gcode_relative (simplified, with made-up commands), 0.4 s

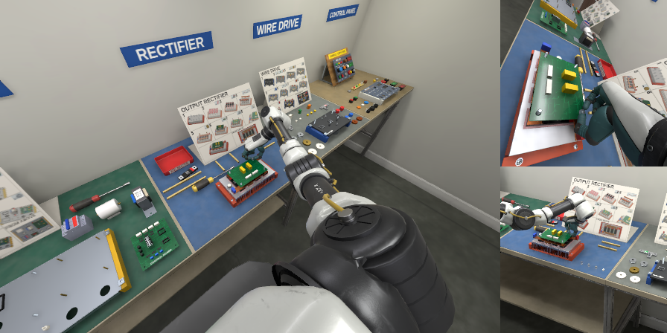R 511 -440 79, 4 7 -100, 48 88 8, 4, tips 20 33 106, 18 58 108, 6 45 63, -10 42 56, -22 42 51. Base. Head -39 48. Camera 53 -55 698, 52 -42 -75, -63 -77 0

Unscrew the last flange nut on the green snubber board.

G91 G1 X-0.2 Y-0.3 Z0.2 A0.0 B0.1 C-2.3 S8.9
M100 (thumb) 0.9 0.3 -1.3
